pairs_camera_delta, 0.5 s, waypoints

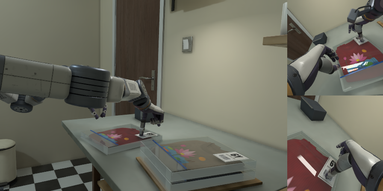R 30 142 990, 2 95 30, 65 -24 72, 73, tips 14 -13 122, 15 106 124, 6 43 74, -10 40 66, -22 39 60. L -192 85 1006, 25 97 4, -75 22 -62, 14, tips 15 -32 125, 24 -61 125, 6 -62 126, -10 -40 66, -21 -39 60. Base. Camera 1118, 3 -99 -13

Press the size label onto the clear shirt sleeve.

R: position x=+1 y=-6 z=-1 rotation rx=+0.0 ry=+0.0 rz=-0.1 grip=-1 thumb thumb_x=+1 thumb_y=+1 thumb_z=+0 index index_x=+0 index_y=+0 index_z=+0 middle middle_x=+0 middle_y=+0 middle_z=+1 ring ring_x=+0 ring_y=+0 ring_z=+1 little little_x=+1 little_y=+0 little_z=+0 | L: position x=-10 y=+23 z=+41 rotation rx=-8.7 ry=+1.9 rz=+4.7 grip=+1 thumb thumb_x=+0 thumb_y=+1 thumb_z=+0 index index_x=+0 index_y=+1 index_z=+0 ring ring_x=+0 ring_y=+0 ring_z=+0 little little_x=+1 little_y=+0 little_z=-1 | base forward=+0 left=+0 turn_left=+0.0
